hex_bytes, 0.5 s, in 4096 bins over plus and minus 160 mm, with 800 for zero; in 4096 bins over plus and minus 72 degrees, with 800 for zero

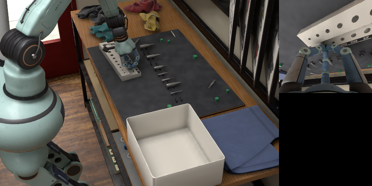R -76 1095 1594, 22 97 1, 51 -12 85, 5, tips 0 -10 146, 10 6 146, -9 5 146. Base. Camera 1151, -2 62 78, 100 3 0

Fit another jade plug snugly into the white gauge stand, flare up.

7EB811843800800800FFF800800800800800800800800800800800800
